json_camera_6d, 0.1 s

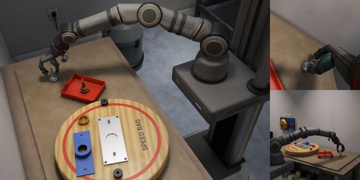R -352 -75 1270, 3 71 71, -100 -2 6, 30, tips 12 18 105, 18 61 106, 4 60 106. Base. Camera 1752, -2 -71 -70
{"arm": {"position": [-0.352, -0.075, 1.270], "rotation": [-0.053, 0.707, -0.705, -0.998, -0.017, 0.057], "gripper": 0.030, "thumb": [0.012, 0.018, 0.105], "index": [0.018, 0.061, 0.106], "middle": [0.004, 0.060, 0.106]}, "base": [0.000, 0.000, 0.000]}

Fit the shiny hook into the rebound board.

{"arm": {"position": [-0.352, -0.068, 1.277], "rotation": [-0.053, 0.706, -0.706, -0.998, -0.018, 0.056], "gripper": 0.030, "thumb": [0.012, 0.018, 0.105], "index": [0.018, 0.061, 0.106], "middle": [0.004, 0.061, 0.106]}, "base": [0.000, 0.000, 0.000]}
